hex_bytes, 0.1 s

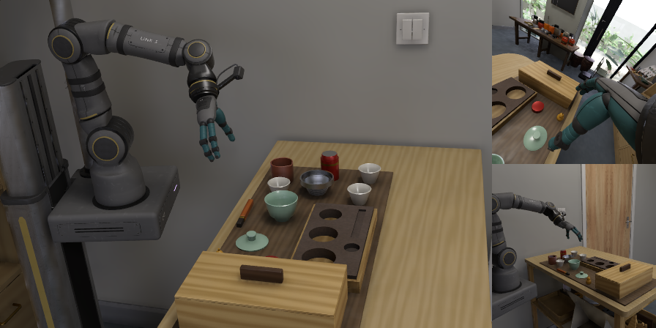R -92 524 1218, 34 93 -17, -29 -7 -95, 81, tips 13 -16 100, 18 94 101, 3 95 102. Base. Camera 767, -4 42 91, 100 8 0

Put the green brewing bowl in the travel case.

84179286686A7E772F000800800800800800800800800800800800800
